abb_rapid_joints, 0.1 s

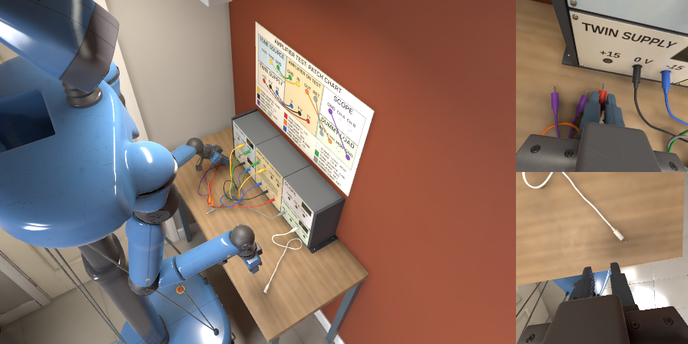R joints 13 -23 132 2 -101 -12, 313 -260 152, 14 0 -99, 0 -100 0, 26. L joints 22 -6 93 18 -50 -28, 514 330 62, 65 0 -76, 1 -100 0, 11. Torso joints 827. Base. Camera 21 -781 1318, 35 57 -74, 85 -52 0
T_ROB_R: MoveAbsJ [12.5,-22.6,132.0,1.9,-101.5,-11.8], vmax, fine, tool0;
T_ROB_R: g_MoveTo 25.7;
T_ROB_L: MoveAbsJ [21.6,-6.4,93.3,18.1,-50.0,-28.1], vmax, fine, tool0;
T_ROB_L: g_MoveTo 10.7;
Set_torso [827.4];
Set_base [0.0,0.0,0.0];

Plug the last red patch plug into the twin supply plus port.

T_ROB_R: MoveAbsJ [12.4,-22.5,131.9,1.8,-101.5,-11.7], vmax, fine, tool0;
T_ROB_L: MoveAbsJ [20.6,-4.6,91.2,17.1,-49.1,-27.1], vmax, fine, tool0;
T_ROB_L: g_MoveTo 0.0;
Set_base [0.1,0.0,0.0];
